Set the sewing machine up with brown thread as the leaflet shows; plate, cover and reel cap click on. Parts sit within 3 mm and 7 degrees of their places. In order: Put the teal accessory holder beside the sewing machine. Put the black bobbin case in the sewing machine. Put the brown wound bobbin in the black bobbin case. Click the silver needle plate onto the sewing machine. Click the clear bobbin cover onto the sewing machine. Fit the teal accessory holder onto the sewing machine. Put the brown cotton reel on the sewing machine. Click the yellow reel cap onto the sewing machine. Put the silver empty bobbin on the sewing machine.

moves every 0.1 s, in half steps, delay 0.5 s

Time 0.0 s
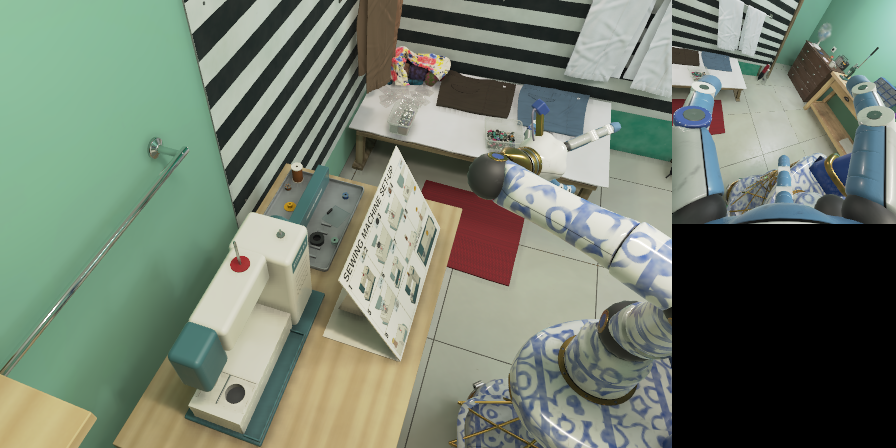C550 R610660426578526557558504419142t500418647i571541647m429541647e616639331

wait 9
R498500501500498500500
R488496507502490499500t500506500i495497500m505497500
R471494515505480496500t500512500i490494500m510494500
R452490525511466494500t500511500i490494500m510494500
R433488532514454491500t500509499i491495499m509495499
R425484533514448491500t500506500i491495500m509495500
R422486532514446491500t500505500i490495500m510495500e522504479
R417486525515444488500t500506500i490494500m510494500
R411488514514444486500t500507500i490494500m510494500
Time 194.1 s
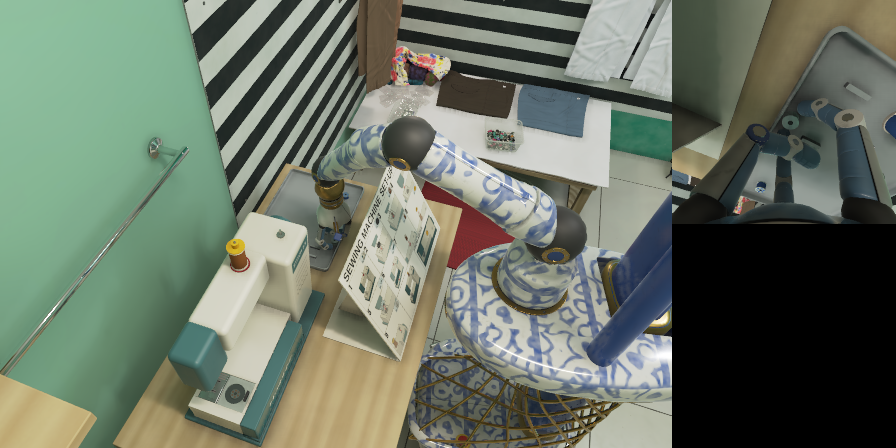C550 R499771459508600497408509538038t500529602i523513646m477513646e532650419

hold
hold
Rt500500501i497499501m503499501
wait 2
Rt500500499i498498501
Ri498498501
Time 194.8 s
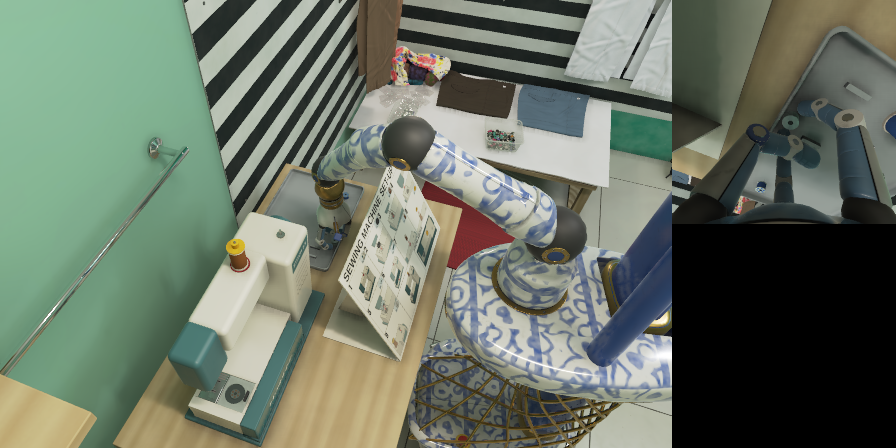C550 R499771459508600497408509538038t500529602i523513646m477513646e532650419

Ri498498501
Rt500500501i498498501
hold
hold
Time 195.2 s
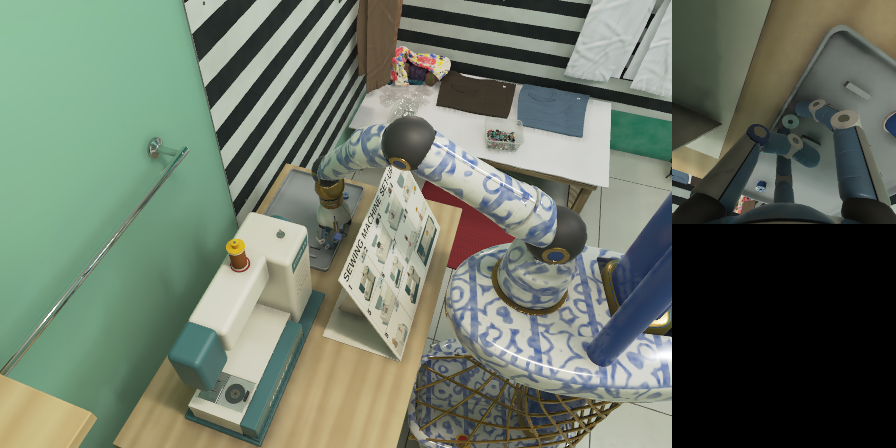C550 R499770459508600497408508538036t500529602i521512648m479512648e532650419

R503502501
Rt500500499
hold
hold
hold
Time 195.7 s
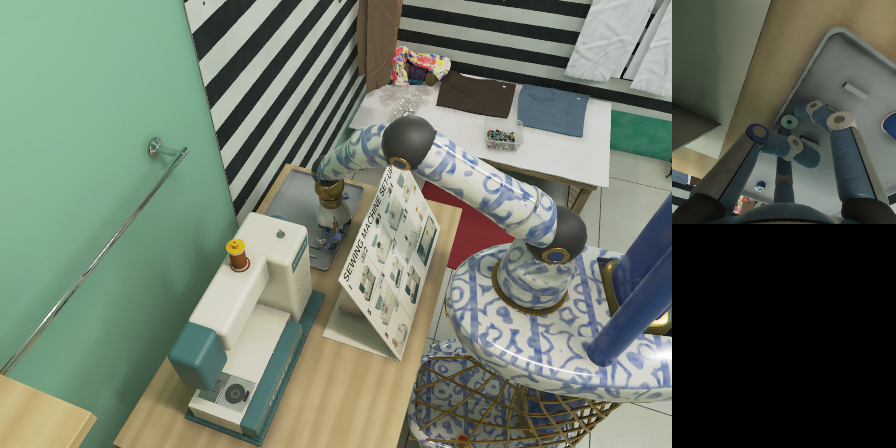C550 R498770459507600497408508538033t500529603i518511649m480512647e532650419

hold
hold
hold
hold
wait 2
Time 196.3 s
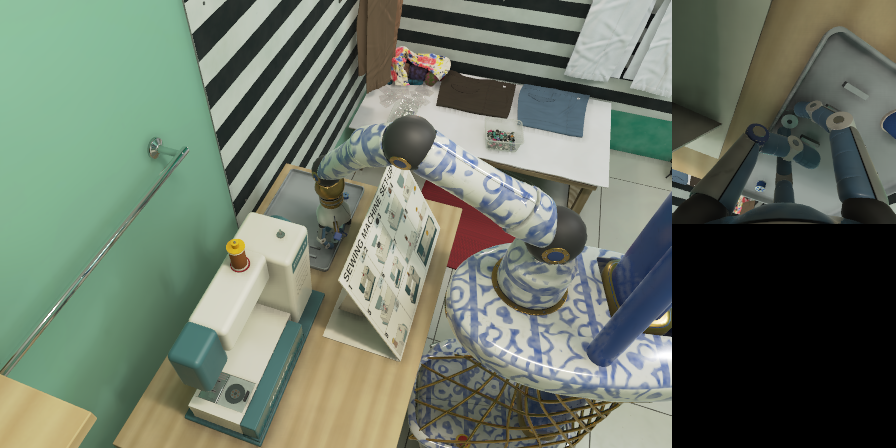C550 R498770459507600496408508538033t500529602i519512649m480512647e532650419

Rt500500501
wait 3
R502500499t500500499
R503498501
hold
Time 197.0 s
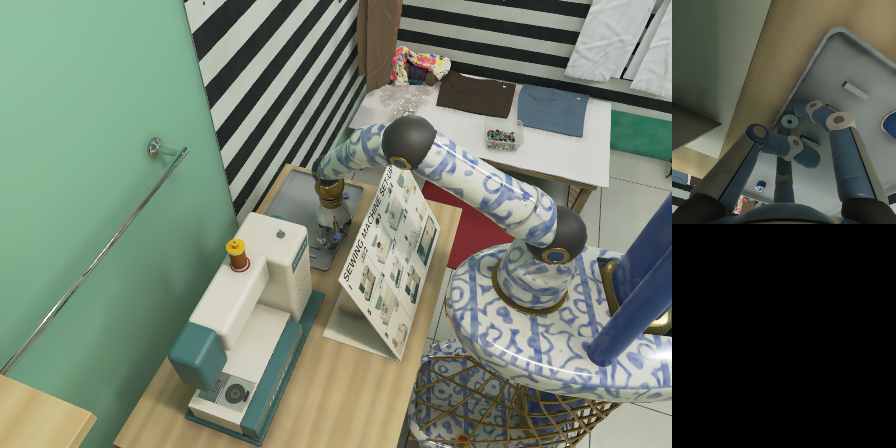C550 R498770459507600496408508538033t500529603i519512649m480512647e532650419

hold
hold
hold
Rt500500501i496497499m503499501
Rt500499500i495497498
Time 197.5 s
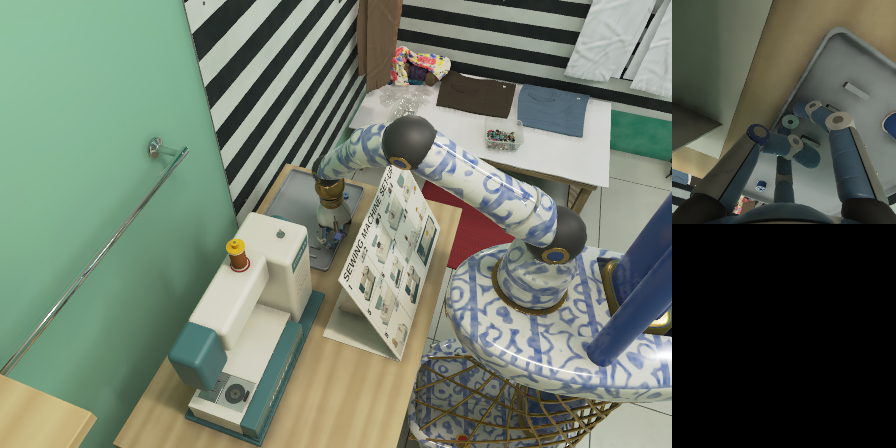C550 R499770459508600496408509538032t500529602i518510649m480512647e532650419

Ri495497498m503498500
Ri496498498m504497499
Ri494498498
Rt500501501i494499498m504497499
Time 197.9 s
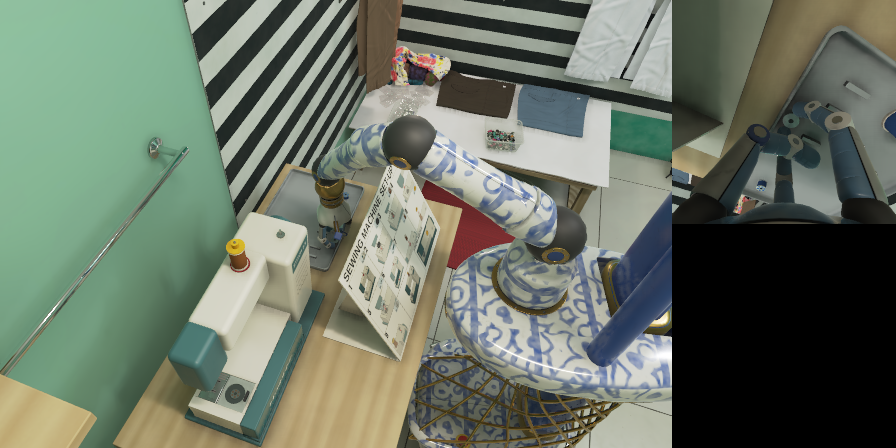C550 R499770459508600497408509538031t500529602i517510649m481511648e532650419

Ri493500498
Ri493501497
Rt500500499
hold
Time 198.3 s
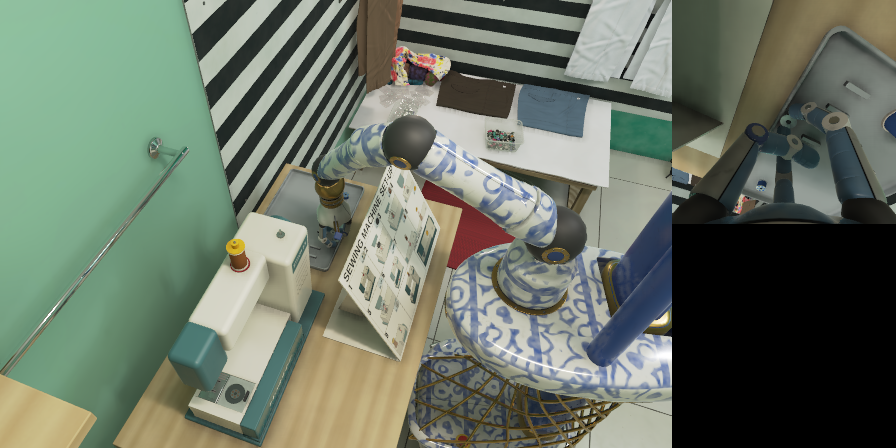C550 R499770459508600497408509538026t500528602i514507647m482510648e532650419

hold
hold
R498494501
R498488501
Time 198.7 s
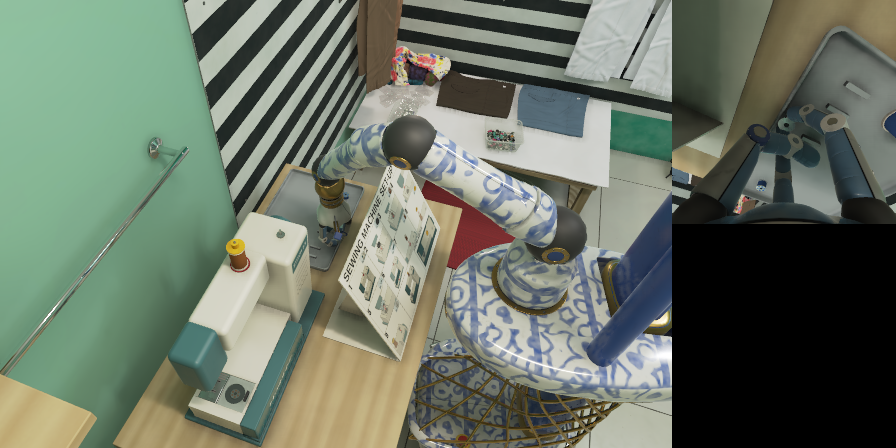C550 R499770459508600497408509538025t500529603i510507646m482508649e532650419

R496478500
R496466500
R490440502
R485414501
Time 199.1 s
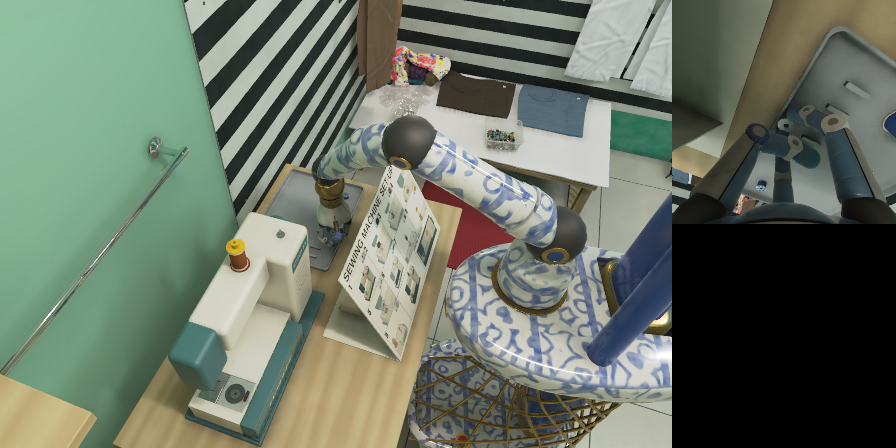C550 R499769459508600497408509538025t500529602i510507646m482508649e533650419

R483400500
R481394496501498502500
R478392493502498506500
R477390491504498509500
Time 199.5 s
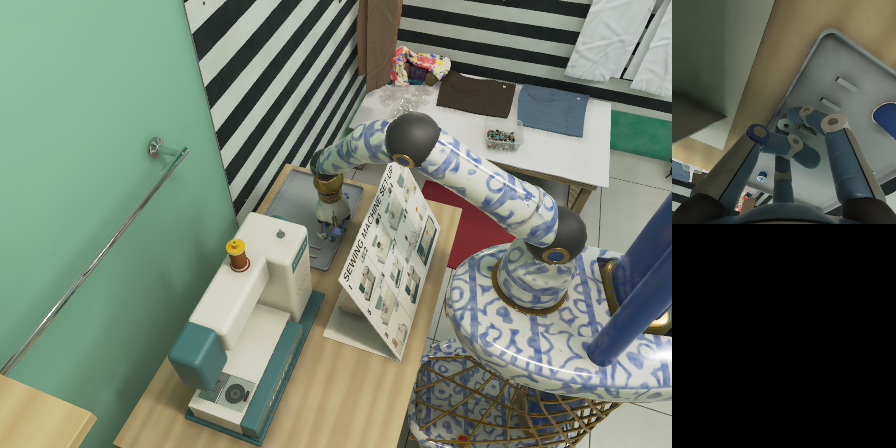C550 R497762459508600497408508538025t500529602i510507646m482508649e535646417

R478392487504496511500
R477392483504496511500
R474394482505496513500e541460472
R473396480506496515500e541464472
